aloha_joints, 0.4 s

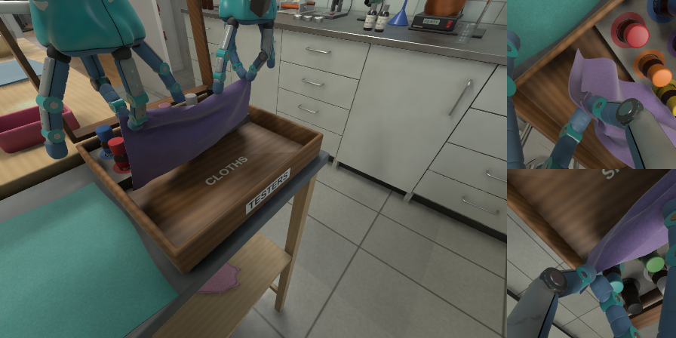R joints 67 48 -60 91 80 -92 27, 500 -221 992, 0 2 -100, 89 45 1, 0, tips 0 -4 123, 75 0 122, 0 8 123, -75 0 122. L joints 90 17 -82 81 -89 81 108, 429 -26 994, 0 1 -100, 89 45 1, 0, tips 0 4 123, 75 0 122, 0 -9 123, -75 0 122. Torso joints 522. Base. Head -29 41. Camera 150 -40 1124, 66 -36 -66, -48 -88 0
[1.574, 0.305, -1.432, 1.417, -1.554, 1.416, 1.882, 0.00, 0.000, 0.004, 0.123, 0.075, 0.000, 0.122, 0.000, -0.009, 0.123, -0.075, 0.000, 0.122, 1.163, 0.836, -1.043, 1.586, 1.397, -1.605, 0.466, 0.00, 0.000, -0.004, 0.123, 0.075, 0.000, 0.122, 0.000, 0.008, 0.123, -0.075, 0.000, 0.122, 0.522, 0.000, 0.000, 0.000, -0.501, 0.722]

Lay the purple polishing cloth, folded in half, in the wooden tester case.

[1.549, 0.278, -1.459, 1.466, -1.590, 1.386, 1.957, 0.00, 0.000, -0.021, 0.104, 0.076, 0.000, 0.121, 0.000, 0.025, 0.093, -0.075, 0.000, 0.122, 1.112, 0.890, -1.072, 1.686, 1.384, -1.557, 0.508, 0.00, 0.000, 0.021, 0.103, 0.075, 0.000, 0.122, 0.000, -0.026, 0.093, -0.076, 0.000, 0.122, 0.522, 0.000, 0.000, 0.001, -0.499, 0.722]
